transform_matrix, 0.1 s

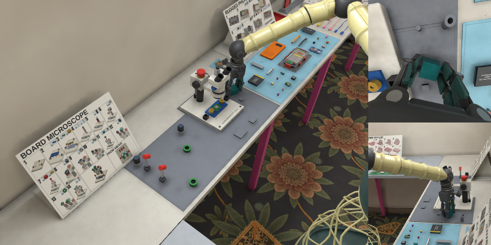R 697 -570 31, 0 0 -100, -79 -61 0, 50. Camera 677 794 1204, 13 -67 -73, -98 -20 0
matrix: 0.608 -0.794 -0.002 0.697 -0.794 -0.608 -0.002 -0.570 0.000 0.002 -1.000 0.031; gripper: 0.050

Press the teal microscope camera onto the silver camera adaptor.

matrix: 0.608 -0.794 -0.001 0.697 -0.794 -0.608 -0.002 -0.570 0.001 0.002 -1.000 0.029
